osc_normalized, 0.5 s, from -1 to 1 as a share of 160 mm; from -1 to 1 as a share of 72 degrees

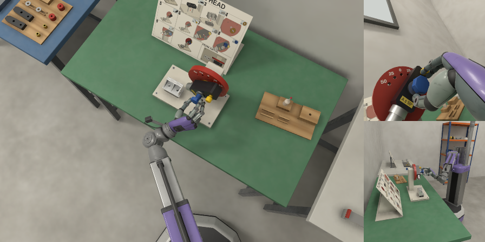R 746 128 216, 91 -42 -1, -31 -68 66, 49, tips 15 15 122, 24 79 123, 6 79 123, -8 31 78, -18 32 70. Base. Camera 391 129 1201, 27 4 -96, 11 -99 -1

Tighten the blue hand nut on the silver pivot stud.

[0.004, 0.012, 0.001, -0.708, 0.330, -0.002, -0.06, 0.000, 0.000, 0.000, 0.000, 0.000, 0.000, 0.000, 0.000, 0.000, 0.000, 0.000, 0.000, 0.000, 0.000, 0.000, 0.000, 0.000, 0.000]
